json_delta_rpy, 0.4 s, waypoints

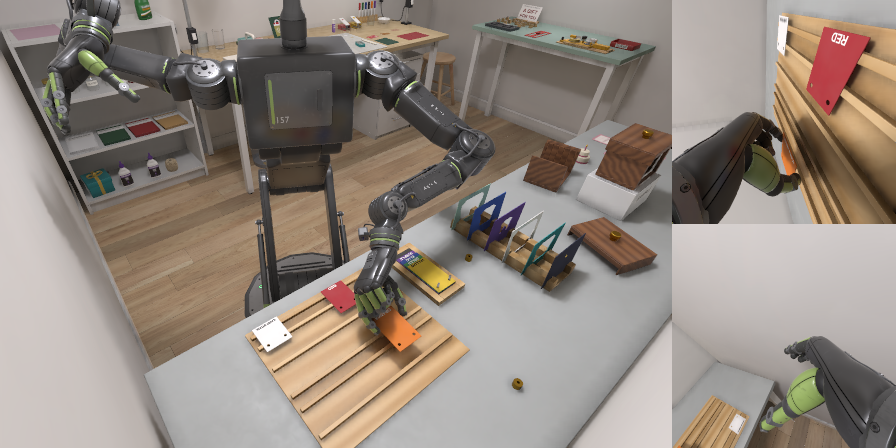R 352 -367 408, 61 47 -64, 56 -83 -7, 96, tips 15 -12 123, 21 106 124, 4 106 125, -13 107 122, -28 104 102. L 601 109 45, 65 34 -68, -46 89 1, 36, tips 15 -12 124, 15 -82 126, 6 -43 71, -10 -40 63, -21 -39 57. Base. Camera 1058 -84 683, -76 14 -63, 18 98 1

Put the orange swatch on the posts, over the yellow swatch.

{"right": {"position": {"x": -1.1, "y": 1.2, "z": 0.5}, "rotation": {"roll": -0.1, "pitch": -0.1, "yaw": 0.0}}, "left": {"position": {"x": -69.6, "y": 67.9, "z": 6.2}, "rotation": {"roll": 2.3, "pitch": -4.5, "yaw": 0.3}, "grip": 0.33, "thumb": {"thumb_x": 0.2, "thumb_y": -1.9, "thumb_z": 0.0}, "index": {"index_x": 0.2, "index_y": 2.7, "index_z": 0.0}, "middle": {"middle_x": 0.0, "middle_y": 0.0, "middle_z": -0.1}, "ring": {"ring_x": -0.1, "ring_y": -0.1, "ring_z": 0.2}, "little": {"little_x": 0.2, "little_y": 0.0, "little_z": 0.0}}, "base": {"forward": 0.0, "left": 0.1, "turn_left": 0.0}}
